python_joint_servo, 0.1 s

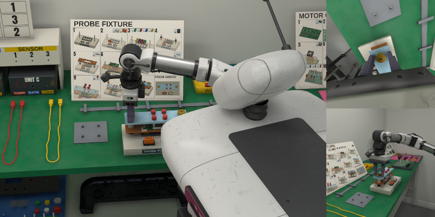R joints 41 105 -80 100 -74 96 -7, 725 101 109, 1 0 -100, 93 -37 1, 38. Torso joints 501. Camera -642 568 1205, 74 -32 -60, -37 -93 3
arm.servo_j([0.708, 1.839, -1.403, 1.749, -1.284, 1.678, -0.114])
arm.gripper.move(0.038)
torso.move(0.501)

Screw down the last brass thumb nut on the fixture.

arm.servo_j([0.704, 1.818, -1.386, 1.748, -1.298, 1.696, -0.349])
